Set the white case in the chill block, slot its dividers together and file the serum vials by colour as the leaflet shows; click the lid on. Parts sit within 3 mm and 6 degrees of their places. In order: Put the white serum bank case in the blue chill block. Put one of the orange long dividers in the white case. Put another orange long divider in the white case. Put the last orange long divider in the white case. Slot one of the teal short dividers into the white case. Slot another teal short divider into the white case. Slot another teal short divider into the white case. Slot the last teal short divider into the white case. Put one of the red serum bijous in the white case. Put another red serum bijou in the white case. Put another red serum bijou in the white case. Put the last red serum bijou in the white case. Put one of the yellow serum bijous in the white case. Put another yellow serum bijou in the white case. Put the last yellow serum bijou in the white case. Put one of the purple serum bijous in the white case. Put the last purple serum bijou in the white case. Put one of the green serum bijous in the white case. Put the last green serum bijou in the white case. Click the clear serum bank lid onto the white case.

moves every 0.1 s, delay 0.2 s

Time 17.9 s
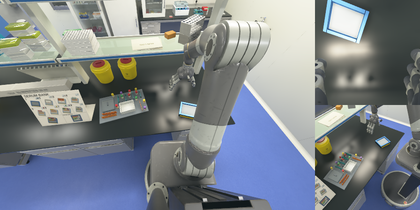C556 R549651398500600500400500496152t500408676i530590678m500590678r470590678e544533312

hold
B500500502
B500500507
B500500514
B500500520
R499500500 B500500527
B500500533
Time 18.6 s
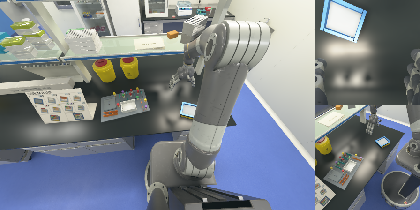C556 R549651398500600500400500496152t500408676i530590678m500590678r470590678e544533312

B500500540
B500500545
R499500500 B500500551
B500500556
B500500561
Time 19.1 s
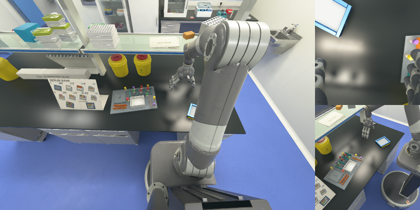C556 R549651398500600500400500496152t500408676i530590678m500590678r470590678e544533312

B500500565
B500500569
B500500572
R499500499 B500500575
B500500578
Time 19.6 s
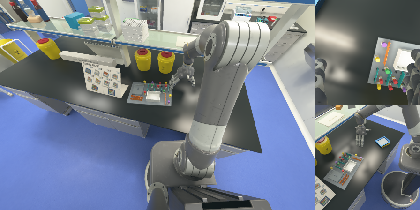C556 R549651398500600500400500496152t500408676i530590678m500590678r470590678e544533312

R499499500 B500500580
B500500581
B500500582
B500500583
B500500583
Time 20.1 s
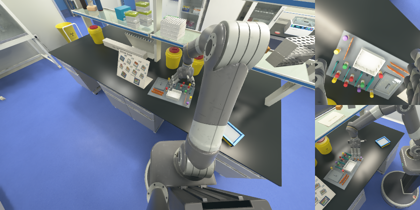C556 R548651398500600500400500496152t500408676i530590678m500590678r470590678e543533312

B500500582
B500500580
B500500578
B500500576
B500500573
